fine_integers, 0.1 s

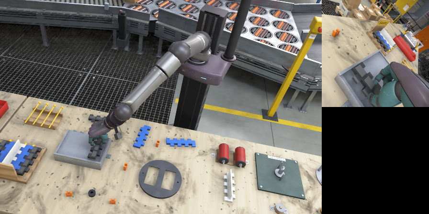R 732 -201 77, -5 -4 -100, 58 -81 0, 11, tips 15 29 124, 16 64 125, 6 45 63, -10 43 56, -22 41 51. Base. Camera 1429 336 1163, -68 -25 -68, -44 89 11
73188,-20076,7729,29682,9571,-970,1082,1505,2898,12405,1578,6410,12509,610,4550,6253,-1008,4292,5609,-2172,4120,5134,0,0,0

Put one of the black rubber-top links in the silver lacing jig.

73199,-20092,7439,29729,9443,-992,0,1605,4064,12108,1729,5256,12162,609,4471,6325,-1019,4319,5581,-2130,4125,5149,-7,-25,0
